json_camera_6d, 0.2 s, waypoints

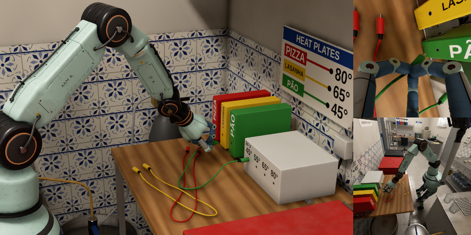R 109 89 1796, 53 56 64, 81 -12 -57, 1, tips 0 -10 133, 4 3 129, -8 7 133. Base. Camera 817, 0 -93 -37
{"arm": {"position": [0.109, 0.089, 1.796], "rotation": [0.239, -0.822, 0.517, 0.811, -0.123, -0.571], "gripper": 0.001, "thumb": [0.000, -0.010, 0.133], "index": [0.004, 0.003, 0.129], "middle": [-0.008, 0.007, 0.133]}, "base": [0.000, 0.000, 0.000]}

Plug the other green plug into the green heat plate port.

{"arm": {"position": [0.115, 0.086, 1.802], "rotation": [0.430, -0.794, 0.429, 0.655, -0.053, -0.754], "gripper": 0.000, "thumb": [0.000, -0.002, 0.128], "index": [-0.001, 0.000, 0.125], "middle": [0.002, -0.001, 0.124]}, "base": [-0.001, 0.000, 0.000]}
